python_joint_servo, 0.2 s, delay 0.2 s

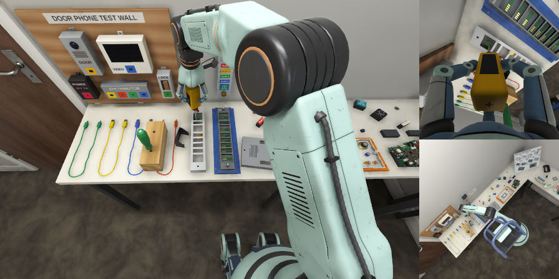R joints -26 37 69 -4 63 -154, 546 265 167, 4 3 -100, -100 -2 -4, 40, tips 0 -29 145, 26 14 145, -22 12 145. Torso joints 249. Base. Camera 42 209 682, 52 -1 -85, -1 -100 0
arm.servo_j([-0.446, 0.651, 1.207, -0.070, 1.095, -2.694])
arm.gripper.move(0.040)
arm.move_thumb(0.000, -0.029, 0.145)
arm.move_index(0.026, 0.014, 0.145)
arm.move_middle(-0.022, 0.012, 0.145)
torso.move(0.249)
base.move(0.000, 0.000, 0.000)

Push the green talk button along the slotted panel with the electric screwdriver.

arm.servo_j([-0.441, 0.654, 1.200, -0.068, 1.099, -2.700])
arm.gripper.move(0.025)
arm.move_thumb(0.001, 0.000, 0.130)
arm.move_index(-0.005, -0.015, 0.119)
arm.move_middle(-0.005, 0.002, 0.137)
